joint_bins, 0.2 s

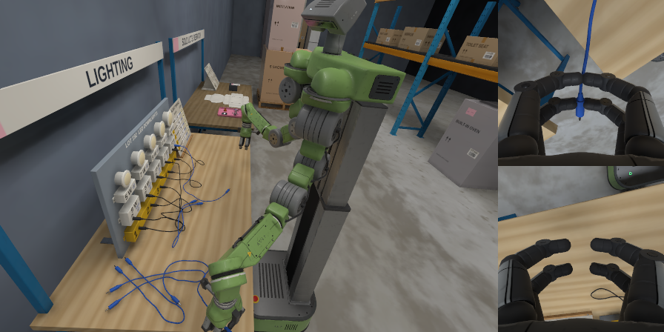R joints 56 -33 71 66 133 130 -3, 272 -484 919, 0 0 -100, 18 98 0, 22, tips 18 -19 131, 18 19 131, -18 19 131, -18 -20 131. L joints 55 -17 75 34 37 -112 29, 320 543 889, 0 0 -100, -68 -74 -1, 0, tips 18 8 131, 18 -5 131, -18 -12 129, -18 11 129. Torso joints 799. Base. Camera 321 857 1636, -6 -84 -54, -100 1 10

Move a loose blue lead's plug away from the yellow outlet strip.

128 128 128 128 128 128 128 45 128 128 128 128 128 128 128 128 128 128 128 128 133 109 134 135 124 135 146 0 128 128 128 128 128 128 128 128 128 128 128 128 128 128 128 128
